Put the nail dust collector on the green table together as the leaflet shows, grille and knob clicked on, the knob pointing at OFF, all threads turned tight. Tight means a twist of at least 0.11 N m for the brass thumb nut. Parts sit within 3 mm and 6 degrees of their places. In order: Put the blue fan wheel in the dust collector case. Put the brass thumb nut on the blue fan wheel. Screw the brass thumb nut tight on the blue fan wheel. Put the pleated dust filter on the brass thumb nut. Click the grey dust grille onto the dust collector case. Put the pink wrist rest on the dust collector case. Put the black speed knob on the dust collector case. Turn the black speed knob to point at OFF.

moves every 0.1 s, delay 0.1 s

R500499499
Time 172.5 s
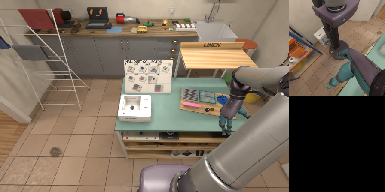C550 R610641322556575465419543461096t515488623i521606624m504606625r487607622l472604602e576544287

B504498501
B515493503
R500500500 B529486505
B541480507
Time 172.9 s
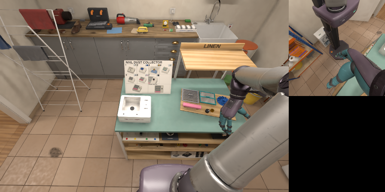C550 R611641323557575465419543461096t515488623i521606624m504606625r487607622l472604602e577544289

B548477508
B550476509
R500500499 B548478509
B541481508
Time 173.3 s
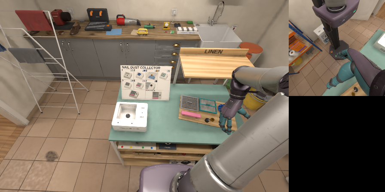C550 R610641322556575465419543461096t515488623i521606624m504606625r487607622l472604602e575544287

B530486506
B516492503
hold
hold
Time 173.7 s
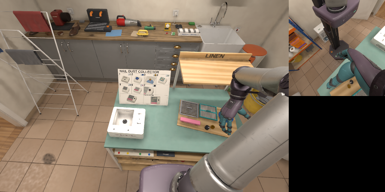C550 R610641321556575465419543461096t515488623i521606624m504606625r487607622l472604602e575544286

hold
hold
hold
hold
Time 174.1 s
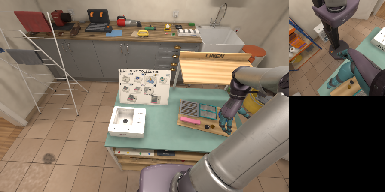C550 R610641322556575465419543461096t515488623i521606624m504606625r487607622l472604602e576544287

hold
hold
hold
Ri501500500r500492501l500499501
Ri502500500m501500500r500462496l502480507
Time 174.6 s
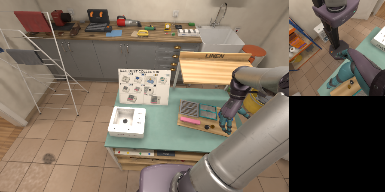C550 R610641322556575465419543461096t515488623i521606624m504606625r487606622l472604602e576544287

Rm502500500r502438471l505448498
Ri502500500m502500500r503449450l507439471
Rr503477453l505462452
Rl502489465
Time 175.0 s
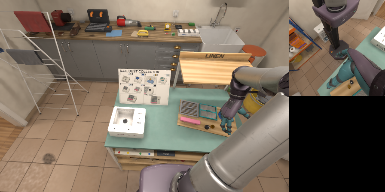C550 R610641322556575465419543461096t515488623i524605624m506606625r490540575l479538576e576544287

Rr500500492l500501484
hold
R500502499r500500499
R500508499l500500499e500508500
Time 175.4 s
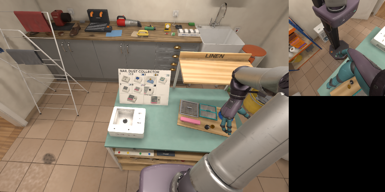C550 R610641322556575465419543461096t515488623i524605624m506606625r490540567l479539561e576544287

R500516499e500517500
R499525499e500525501
R499531499e502528502
R499530499e501528501
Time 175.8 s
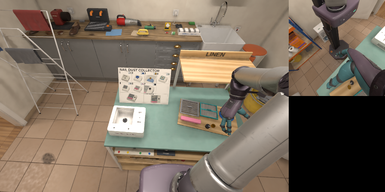C550 R610642323556575465419543461096t515488623i524605624m506606625r490540566l478539560e576544288

R500528498e501527500
R500525498e500526500
R500524498e500525500
R499520499e498524499
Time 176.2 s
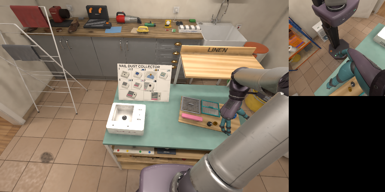C550 R610643322556575465419543461096t515488623i524605624m506606625r490540566l478539560e576545288

R499512499e498518498
hold
hold
R500500499
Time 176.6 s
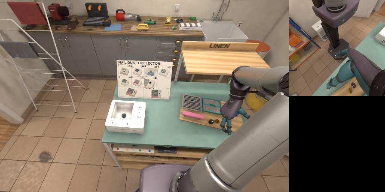C550 R610641322556575465419543461096t515488623i524605624m506606625r490540566l478539560e576544287

hold
hold
hold
R503500501501503501500t500510501i500486501m500489500
R508501504501507502500t500512501i500485501m500488500
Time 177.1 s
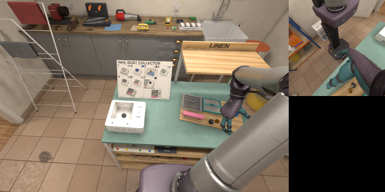C550 R611641323555575464418543462089t515494624i524596626m506600625r490540566l478539560e576544287

R516502508502513503500t500513501i500488500m500488500
R522503511503518504500t500512500i500489500m500488500
R526503514503521504500t500512500i500488500m500488500
R527503515504522505500t500512500i500488500m500488500
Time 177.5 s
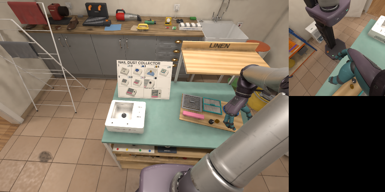C550 R617642326545578457411540479062t515508624i524582626m506586625r490540566l478539560e583549290

R526504516504522505500t500511500i500488500m500488500
R526504516505523504500t500510500i500495500m500488500
R525505517505523503500t500509500i500494500m500495500
R525506517506523503500t500503500m500495500
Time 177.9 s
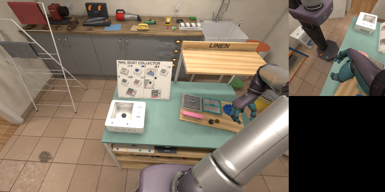C550 R625644332528582451407535506037t515521625i524572626m506572625r490540566l478539560e591557293

R524506518506522503500t500503500
R524507518506522502500t500504499i499497499m500497499r500500499
R524507519506522502500t501515497i499492498m500493498r500500497l501500498
R523507519506523501500t500504499i500498499m500498499r500500499l501500499
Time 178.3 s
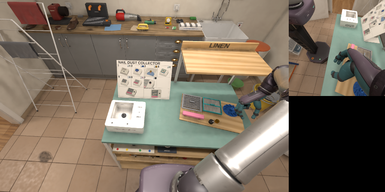C550 R634647340510587451412531536020t516531623i523564624m506566624r490540565l479539559e598566295

R523507519506523501500t501509498i500496499m500495499r500500498l500500498
R522508519507523500500t499493501i500505501m500503501r500500502l500500501
R521509520507522500500
R520509520507522500500t499493502
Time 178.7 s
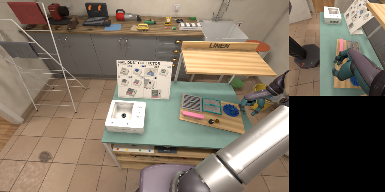C550 R640649346499590456423527557025t515527623i523568625m506567625r490540566l479539559e604574296

R520509521507522499500
R520510521507523499500
R519511522506523498500
R518511522506523498500
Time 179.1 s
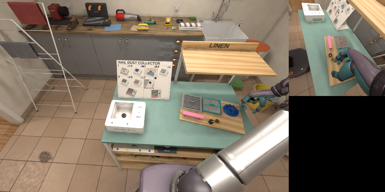C550 R647653354489593465441522578029t515525625i523569625m506569625r490540566l479539560e608580296

R518512522506523497500
R517513522506523497500
R516514522506523496500
R516514523506522496500
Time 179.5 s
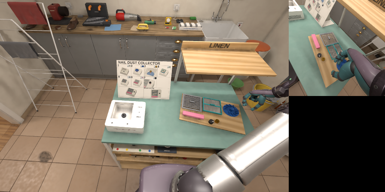C550 R653659364483596476468518593029t515525625i523569625m506569625r490540566l479539560e609583296

R515515523506522495500
R514517523505523495500
R513519522505523495500
R512520522504523495500
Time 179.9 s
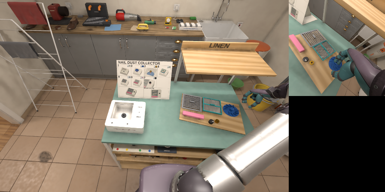C550 R659665372483598486495513599029t515525625i523569625m506569625r490540566l479539560e609584296

R511521522504523494500
R510523522504523494500
R508525521503522493500
R507527519503522493500
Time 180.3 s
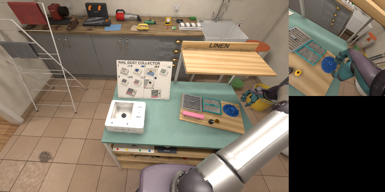C550 R663673380486599494523509597029t515525625i523569625m506569625r490540566l479539560e608585300

R505529518502522493500
R505531517502523493500
R503533515502523493500
R501534513501523493500
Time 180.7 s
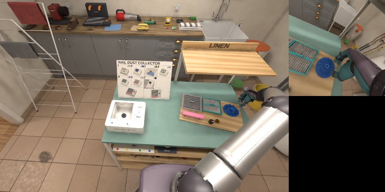C550 R665684386493600499549505587029t515525625i523569625m506569625r490540566l479539560e604587306

R499535510501522494500
R498535508500520494500
R498529505500515495500
R498521503500510496500
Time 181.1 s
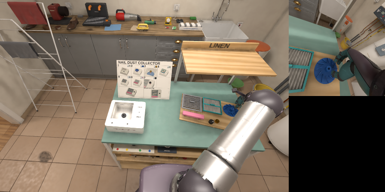C550 R665695389498600500565501576029t515525625i523569625m506569625r490540566l479539560e597592317

hold
R499504499
hold
hold
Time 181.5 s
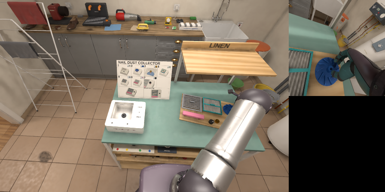C550 R666698389500600500569500573029t515525625i523569625m506569625r490540566l479539560e595594319

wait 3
R498499499
R497498498
hold
hold
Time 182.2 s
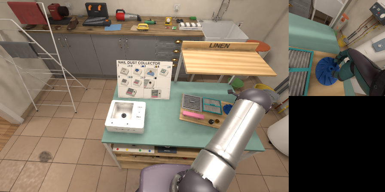C550 R665698389500600500569500573029t515525625i523569625m506569625r490540566l479539560e595593319

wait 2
R498502499
R497506499
R496512499
R496515499t500506499i500496500m500496500
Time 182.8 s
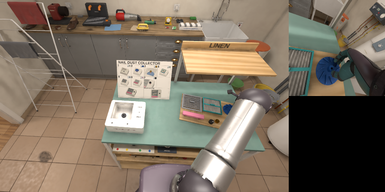C550 R665699389500600500569500573029t515525625i523569625m506569625r490540566l479539560e595594319

R497513499t500506499
R498509499t500505500i500496500m500496500
R499504499t500498500i500496500m500496500
Ri500496500m500496500
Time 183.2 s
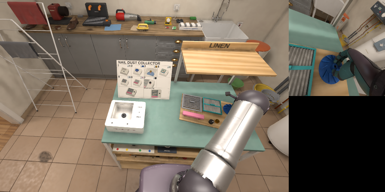C550 R664703389500600500569500573020t515529624i523564625m506564625r490540566l479539560e596597320

Ri500496500m500501500
Ri500496500
Rt501502500i500499500m500499500
Rt501507499i500498499m500495499r500500498l500500499
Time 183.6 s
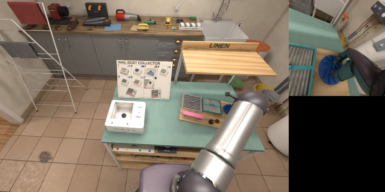C550 R664704389500600500569500573021t515527624i524561626m506564625r490540566l479539560e596597320

Rr500500497l501500497
Ri500497499m500497499
Rt501507499i499496499m500497499r500500497l501500497
Rt501509498i499495499m500496499r500500497
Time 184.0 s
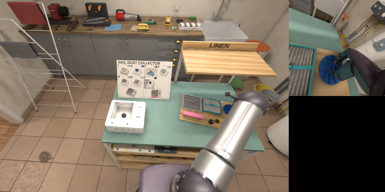C550 R664704389500600500569500573018t515528624i524561625m506561625r490540563l479539557e596597320

R499497499r500500497l500500498
R499495499t501510497i499494498m500495498r500500497l500500498
R497489499l500500498
R493483497500499500500r499501497l500501498
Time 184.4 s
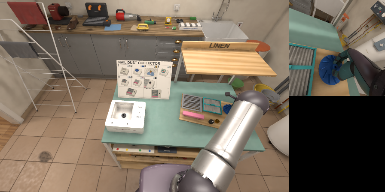C550 R664703389500600500569500573017t515529624i524560625m506561625r491540559l479539554e596596320

R486475495500497500500
R478469493500495500500
R470462491500492500500i499495499r500501499l500501499
R462457489500491500500
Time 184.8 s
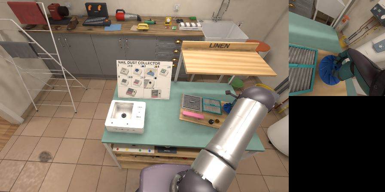C550 R659695387500600500566500575017t515529624i524560625m506560625r490541558l479540552e594584316

R457454488500489500500
R452453487500489500500t500512497i499493498m500494498r500501499l500501499
R449455487500488500500t501513497
R446457487499488500500t501514496i499493497m499493497r500501499
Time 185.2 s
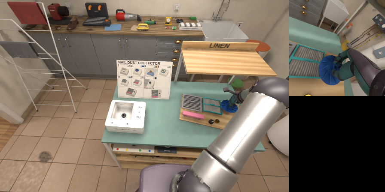C550 R645680384500600501556499583016t515529624i524560626m507560625r490542556l478542551e589566307

R444461486499488501500r500501499
R441464487500489501500
R439468487500489501500
R437473489500488500500
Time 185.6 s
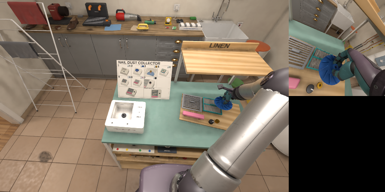C550 R626667379500600500545500590016t515529624i524560625m506560625r490543556l478542551e581553298

R435478490499488500500
R433483490499488501500
R433487491500488501500t501509498i499495499m500495499
R432492492500488501500t501511497m500495498
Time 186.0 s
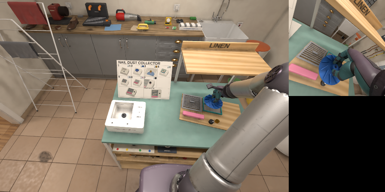C550 R601659376500600500530500595016t515529624i524560625m506560625r490543556l478542551e572544292

R432496493500488500500t501509498
R431500494500488500500
R431502495500488500500
R431505496500489501500
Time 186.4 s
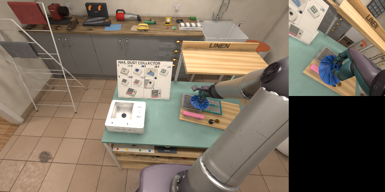C550 R580659374500600500518500598016t515529624i524560625m506560625r490543556l478542551e564540290

R432506497500489501500
R432507498500488501500
R432507498500488500500
R432507498500488500500
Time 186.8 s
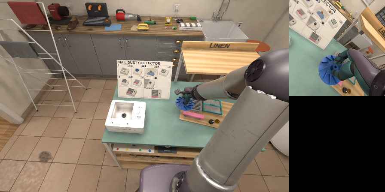C550 R557661374500600500504500600016t515529624i524560625m506560625r490543556l478542551e556539293

R432507499500488500500
R432507500500488500500
R432506500500488501500
R432505500500488501500
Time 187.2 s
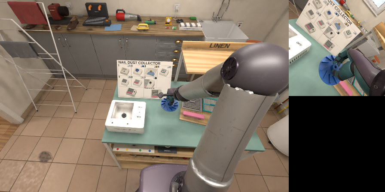C550 R534664374500600500490500599016t515529624i524560625m506560625r490543556l478542551e545540297

R432503500500488500500
R432502501500488500500
R431500501500488500500
R432500501500488500500
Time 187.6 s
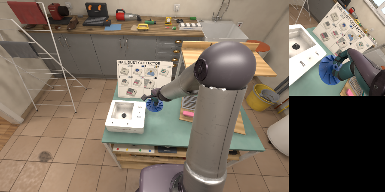C550 R507665375500600500474500597016t515529624i524560625m506560625r490543556l478542551e533541300

R432500501500488500500
R432501502501488501500
R434505502501489501500
R436511503501489501500
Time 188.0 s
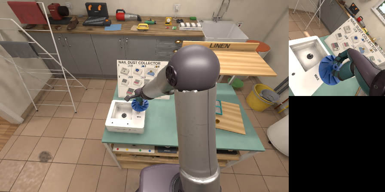C550 R487666375500600500462500593016t515529624i524560625m506560625r490543556l478542551e520545301

R443519503500489500500
R453526503500489500500
R466529502500491500500t501512497i499494498
R478528502500493501500t501513497
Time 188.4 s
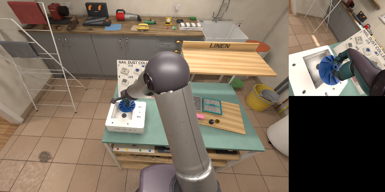C550 R468673377500600500451501587016t515529624i524560625m506560625r490543556l478542551e511552308

R488523501501496501500t501515496i498493497m500494497
R495516500t501514496
R499509499t501510498i499495499m500495499
R500504499
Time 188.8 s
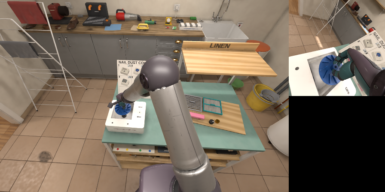C550 R463680377500600500447500585016t514529624i523560625m506560625r490543556l478542551e510557313

hold
Ri499494498m500495497
R501499499
hold
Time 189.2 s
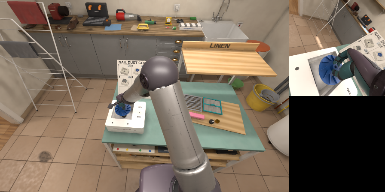C550 R463681377500600500447500585016t514529625i524560625m506560625r490543556l478542551e510558313

hold
hold
R502499499
R503499499
hold
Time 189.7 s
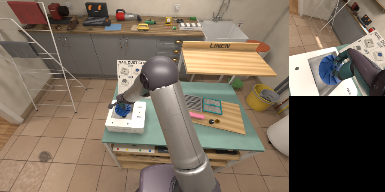C550 R463681377500600500447500585016t514529625i524560625m506560625r490543556l478542551e510558313

R502499499500499500500
hold
hold
hold
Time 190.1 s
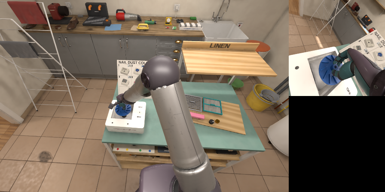C550 R463681377500600500446500584016t514529625i524560625m506560625r490543556l478542551e511558314

R501501499499500501500
R500505498498500501500
R500513498497500501500
R499520497498500501500
R500523498
